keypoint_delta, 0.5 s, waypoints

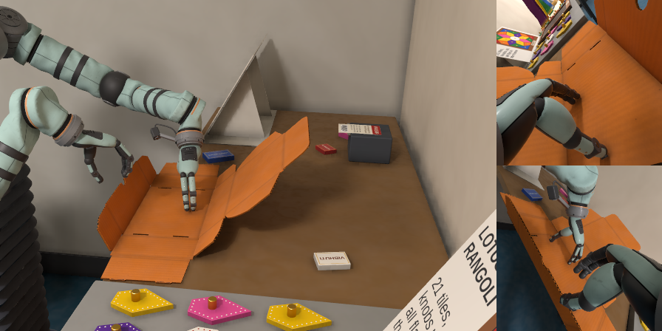R -270 450 1035, 17 98 8, 92 -19 33, 37, tips 13 15 105, 17 64 105, 4 64 105. L -127 542 1123, 1 100 -2, -18 2 98, 79, tips 13 7 104, 18 -86 105, 4 -85 105. Base. Camera 556, 1 38 92, 100 -2 0

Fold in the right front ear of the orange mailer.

R491505371468486571466497552t500501500i500499500m500499500 L501506500501498488495501522t500496500i500501500m501506501 B500500500
